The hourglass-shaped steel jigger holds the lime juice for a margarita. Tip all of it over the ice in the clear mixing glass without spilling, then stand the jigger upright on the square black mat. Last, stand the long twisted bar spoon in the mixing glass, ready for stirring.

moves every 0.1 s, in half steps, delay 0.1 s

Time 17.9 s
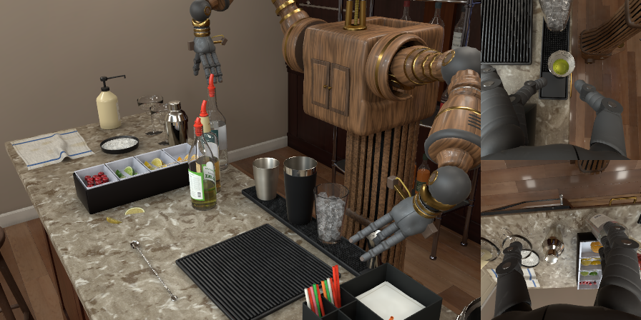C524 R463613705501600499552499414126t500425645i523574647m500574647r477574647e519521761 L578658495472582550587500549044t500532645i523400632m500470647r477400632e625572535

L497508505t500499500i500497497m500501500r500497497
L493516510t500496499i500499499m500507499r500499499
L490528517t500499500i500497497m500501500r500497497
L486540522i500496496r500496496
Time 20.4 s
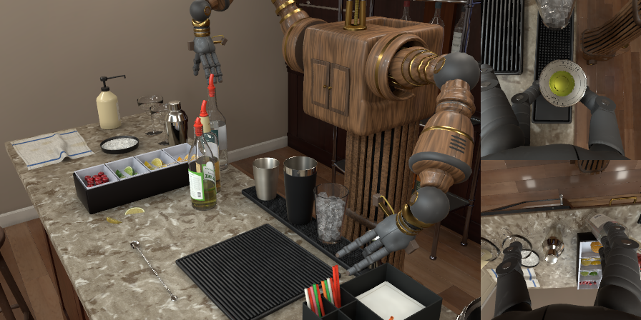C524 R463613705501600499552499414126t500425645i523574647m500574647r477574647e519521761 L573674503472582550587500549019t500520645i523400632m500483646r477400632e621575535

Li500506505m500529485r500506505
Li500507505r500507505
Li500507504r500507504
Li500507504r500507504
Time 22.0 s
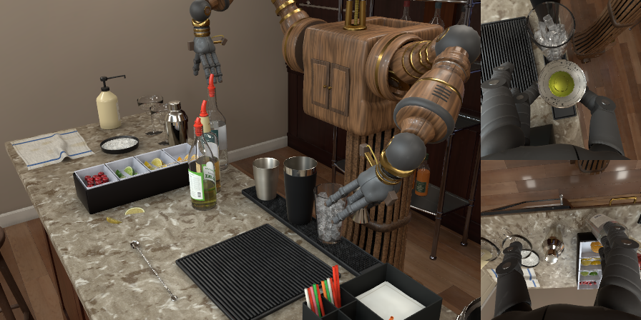C524 R463613705501600499552499414126t500425645i523574647m500574647r477574647e519521761 L564643509482582555596502528018t500519644i523421645m500484646r477421645e622560539

L447454543501518508500
L443468545501516513500
L441480548501516516500
L438490549500512520500
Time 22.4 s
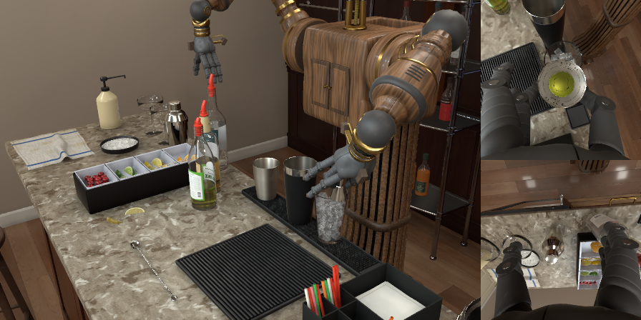C524 R463613705501600499552499414126t500425645i523574647m500574647r477574647e519521761 L552634519484581557598509515018t500519644i523421645m500484646r477421645e615552543

L438498549500510524500
L443504545500508524500
L452506539500504524500
L466506527500502520500
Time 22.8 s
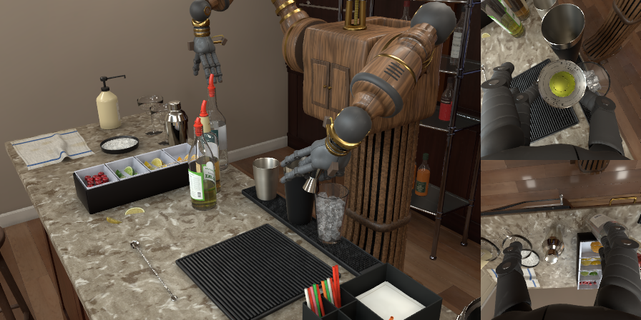C524 R463613705501600499552499414126t500425645i523574647m500574647r477574647e519521761 L538634530475577558596526507017t500519644i523421645m500484646r477421645e609547546

L478502516500500514500
L490500507500500507500
L499500502
hold
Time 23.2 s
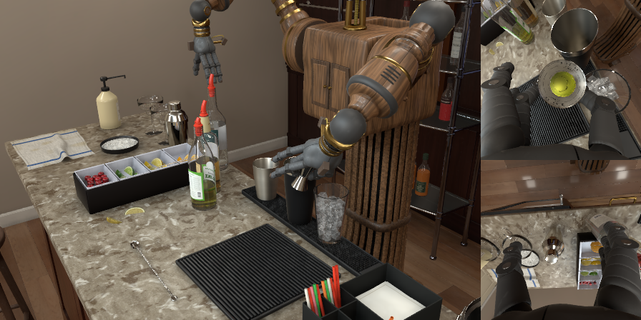C524 R463613705501600499552499414126t500425645i523574647m500574647r477574647e519521761 L534635533469575558594534506017t500519644i523421645m500484646r477421645e608547546

hold
hold
hold
hold
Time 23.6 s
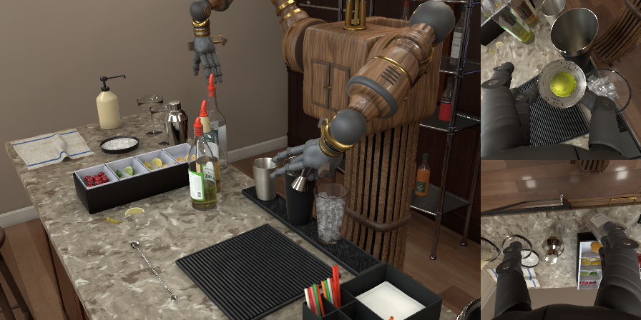C524 R463613705501600499552499414126t500425645i523574647m500574647r477574647e519521761 L534635533469575559594534506017t500519644i523421645m500484646r477421645e608547546

hold
hold
hold
L502500501501500506500
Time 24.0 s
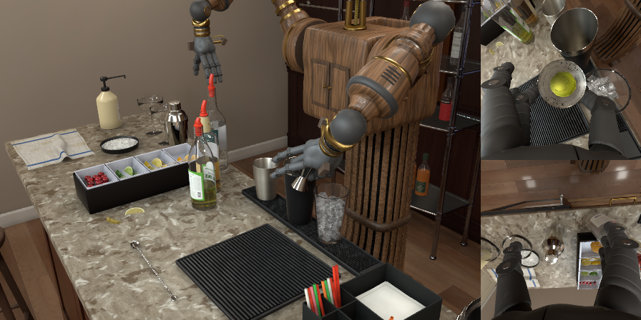C524 R463613705501600499552499414126t500425645i523574647m500574647r477574647e519521761 L534635533469575559594534506017t500519644i523421645m500484646r477421645e608547546

L503502500501500513500
L506506499500500520500
L507510500501500526500
L507510500501500530500
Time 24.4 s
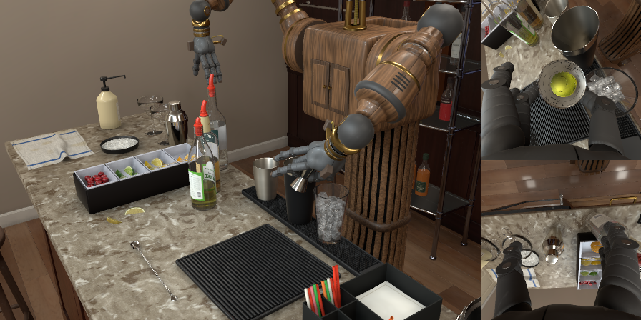C524 R463613705501600499552499414126t500425645i523574647m500574647r477574647e519521761 L534636533461571559589545506017t500519644i523421645m500484646r477421645e612549545

L507508500499500532500
L506504502502500531500
L504502501502500531500
L503500500501500530500
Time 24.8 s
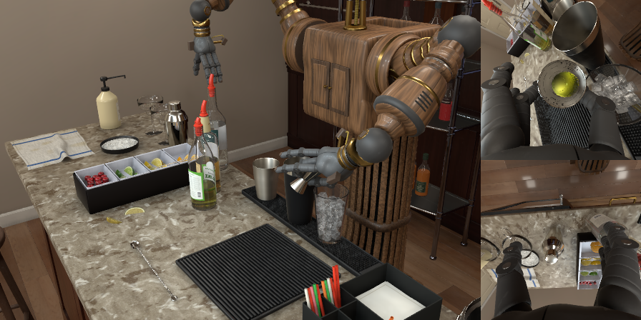C524 R463613705501600499552499414126t500425645i523574647m500574647r477574647e519521761 L535637533445558560576565507017t500519644i523421645m500484646r477421645e623555541

L503496500500500527500
L504494501501500526500
L504494501503500524500
L503492500501500523500
